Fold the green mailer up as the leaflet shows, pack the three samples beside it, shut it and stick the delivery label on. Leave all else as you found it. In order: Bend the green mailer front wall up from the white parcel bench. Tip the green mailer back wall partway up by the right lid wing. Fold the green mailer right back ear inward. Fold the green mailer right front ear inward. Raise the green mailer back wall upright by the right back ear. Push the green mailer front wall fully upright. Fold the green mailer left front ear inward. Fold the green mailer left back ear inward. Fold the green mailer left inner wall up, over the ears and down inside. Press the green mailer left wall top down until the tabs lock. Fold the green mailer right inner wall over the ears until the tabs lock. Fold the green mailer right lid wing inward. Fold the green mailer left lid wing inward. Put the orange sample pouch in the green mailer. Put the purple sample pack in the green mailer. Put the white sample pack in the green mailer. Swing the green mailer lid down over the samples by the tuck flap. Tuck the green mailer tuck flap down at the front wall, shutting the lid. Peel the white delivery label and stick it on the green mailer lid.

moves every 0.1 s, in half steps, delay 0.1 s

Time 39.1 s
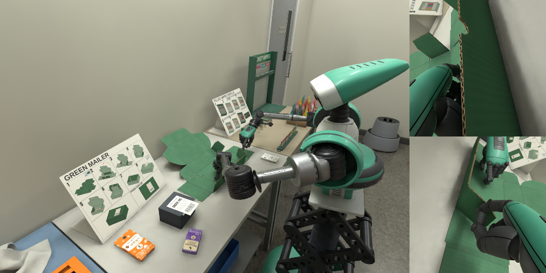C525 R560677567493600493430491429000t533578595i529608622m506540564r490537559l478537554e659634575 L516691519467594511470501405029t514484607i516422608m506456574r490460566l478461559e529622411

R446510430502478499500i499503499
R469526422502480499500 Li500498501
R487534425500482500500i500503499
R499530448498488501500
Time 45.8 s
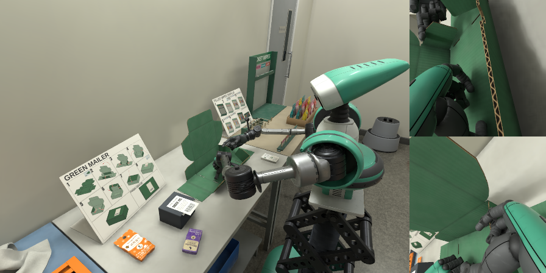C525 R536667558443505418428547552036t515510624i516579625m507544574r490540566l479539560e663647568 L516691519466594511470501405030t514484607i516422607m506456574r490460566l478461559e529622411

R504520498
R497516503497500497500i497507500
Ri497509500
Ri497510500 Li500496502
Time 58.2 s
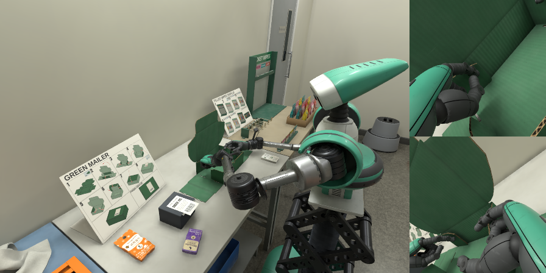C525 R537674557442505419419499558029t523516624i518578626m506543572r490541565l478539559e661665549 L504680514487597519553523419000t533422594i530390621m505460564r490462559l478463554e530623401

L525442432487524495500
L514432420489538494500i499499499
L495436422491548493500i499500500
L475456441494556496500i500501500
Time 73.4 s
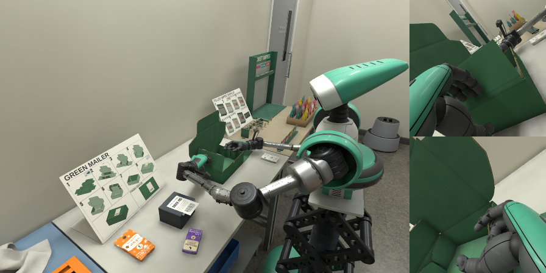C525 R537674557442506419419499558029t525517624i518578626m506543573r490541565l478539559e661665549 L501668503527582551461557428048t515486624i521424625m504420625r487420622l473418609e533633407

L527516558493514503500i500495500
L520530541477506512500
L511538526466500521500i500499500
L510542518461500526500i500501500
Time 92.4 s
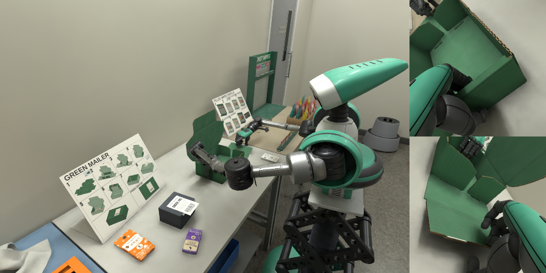C525 R559690592471593478425464445029t516516607i516578607m506543574r490540566l479539560e655645569 L504686509495600493440492420005t515462623i521442625m504443624r487444622l472443610e530623424

R472498460
R469486452498500501500
R473470457495502504500
R479446467491502510500
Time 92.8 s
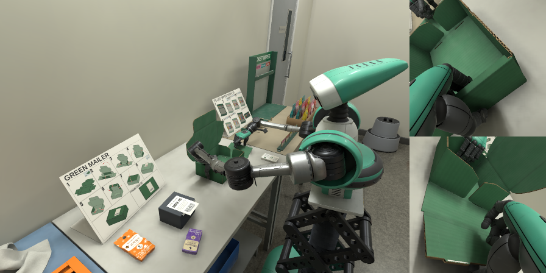C525 R554686584470593478425462446029t515516607i516578607m506543574r490540566l479539560e655646568 L504686509495600493440492420005t516462623i521442625m504443624r487444622l472443610e530623424

R484428474490500513500
R483418475490498513500
R478420468490500513500t501500500
R471428458493500509500e499492507
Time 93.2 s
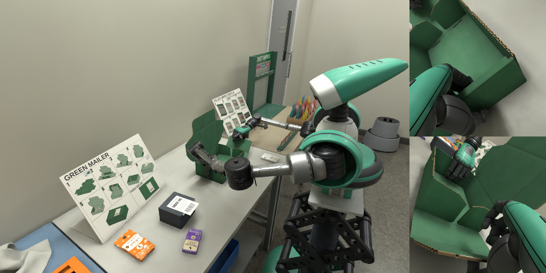C525 R550672579463589472428453448030t515516607i516578607m506543574r490540566l479539560e657646569 L504686509495600493440491420005t515463623i521442625m504443623r487444622l472443610e530623424

R467438449t501500500
R461448440498500501500
R455456435
R453470431
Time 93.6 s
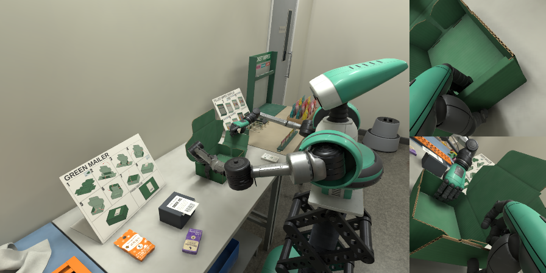C525 R543660568460587471430451449031t515515607i516578607m506543574r490540567l479539560e653644570 L504686509495600493440491420005t515463623i521442625m504443623r487444622l472443610e530623424

R450480428t502502499
R449494426
R450508428t503504498r499499498
R453534431500502496500t504508497r500499498 Lt501487496i501500500m500501500r500502499
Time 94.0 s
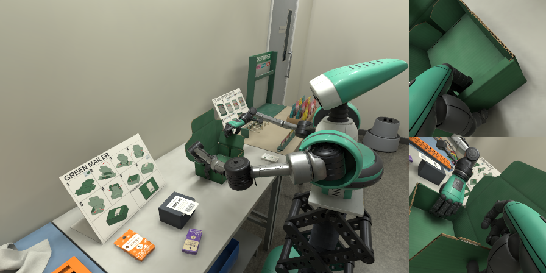C525 R534656553460587471430451448033t515513608i516578607m506543574r490541567l479539560e646646568 L504686509495600493440491420005t515463623i521442625m504444623r487444622l472443610e530623424

R464542452503502492500r500500499 Lt502486496i500501500l500501500
R492514491 Li500502500
R521480533e519484514 Lt501487496m500503499
R549468573499500503500t500499500e543476523 Li500503499
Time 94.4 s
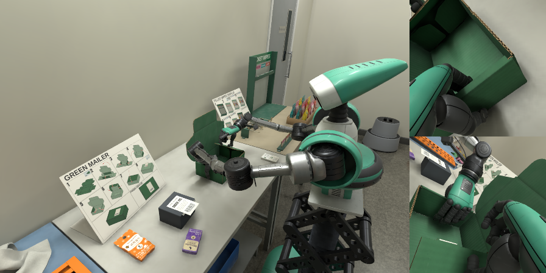C525 R530659548463589473428454448027t517519606i516578607m506543574r490540566l479539560e644646567 L504686509495600493440492420005t515462623i521441625m504443624r487444622l472443610e530623424

R564476599
R572490611t499498500
R572500613
R572508613500500500500t499498500
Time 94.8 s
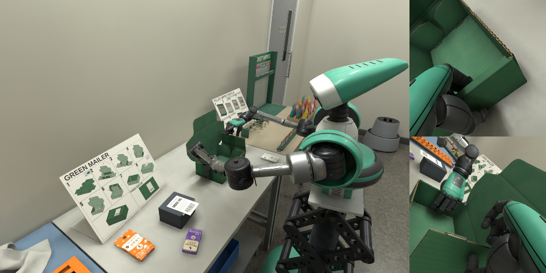C525 R544656569462588472429453448028t517517606i516578607m506543574r490540566l479539560e654642571 L504686509495600493440492420005t515462623i521442625m504443624r487444622l472444609e530623424

R571514609
R563516597
R552514580t500499500
R529508548
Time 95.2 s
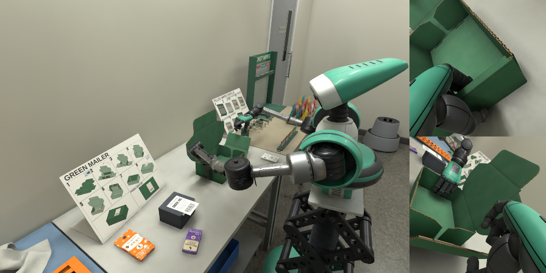C525 R557659589462588472429453448029t516516607i516578607m506543574r490540566l479539560e659640572 L504686509495600493440491420005t515462623i521442625m504443624r487444622l472444609e530623424

hold
hold
hold
R500502500500500500500t500500501i500501502
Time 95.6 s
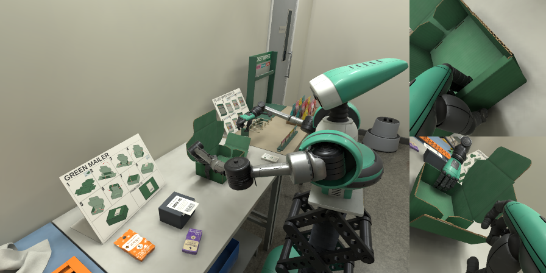C525 R559659591462588472429453448030t516516607i516578607m506543574r490540566l479539560e659639573 L504686509495600493440492420005t515462623i521442625m504443624r487444622l472444609e530623424

Rt501496508i500507510m499501511r500499505l500500501
Rt502487515i502517517m498509532r499501525l501497513
Rt498478515i503520514m498537547r497527550l499509537
Rt498478508i504516507m498559538r497558549l495542546
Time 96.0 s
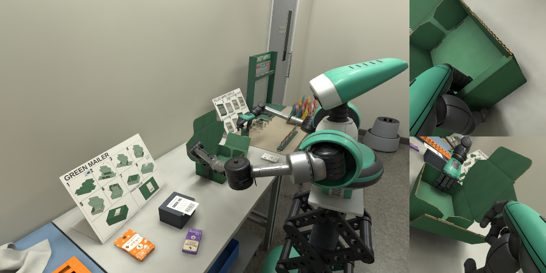C525 R559659591462588472429453448056t517503622i517596624m504553607r489542593l480536576e659639573 L504686509495600493440492420005t515462623i521442625m504443624r487444622l472444609e530623424

Rt499486502i504507501m500553518r499559529l492566528
Rt500494499i503505499m500528502r500536507l494552507
Rt500497499m500510499r500515498l499524495
Rr500509499l500509496
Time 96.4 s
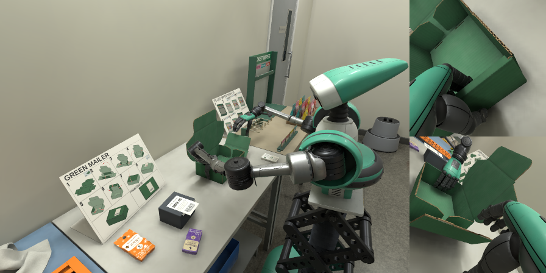C525 R559659591462588472429453448096t516490623i521604624m504604625r488599623l472598606e659639573 L504686509495600493440492420005t515462623i521442625m504443624r487444622l472444609e530623424

Ri500501500r500507499l500506497
R502500504t499509501i500491501m500495500r500496500l499500500
R508500509497502503500t499515502i500485502m500489500r500489500l500493504e510496502
R517502514494504507500t500517501i500485501m500488500r500489500
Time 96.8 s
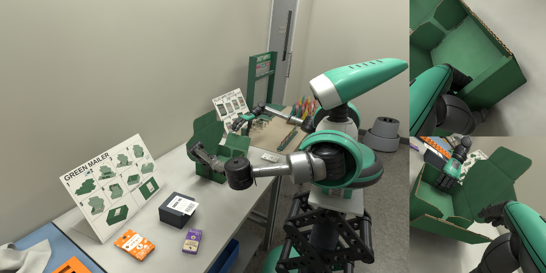C525 R559659591462588472429453448094t515493624i521600625m504603625r488602622l472602604e660639573 L504686509495600493440492420005t515462623i521442625m504443624r487444622l472444609e530623424

R527508521492504512500t500514500i500488500m500488500r500489500l501494503
R529516522490504513500t500512500i500489500m500488500r500489500l501492503
R519536514493504509500t500506500i500491500m500488500r500489500l500491503
R504552500496502506500t500505500i500495500m500494500r500491500l500490502
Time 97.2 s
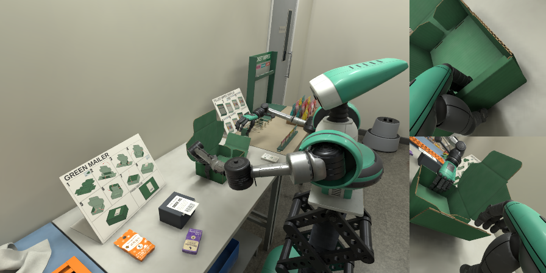C525 R564661595454583469431444454060t515511624i521583626m504587625r488587622l473592608e664641571 L504686509495600493440492420005t515462623i521442625m504443624r487444622l472444609e530623424

R493558488i500497500m500495500r500495500
R486554482t500505500i500497500m500499500r500497500l500495500
R481546476t500499500i500499500r500499500l500500499
R479536472t500504500i500497500m500498500l500499500
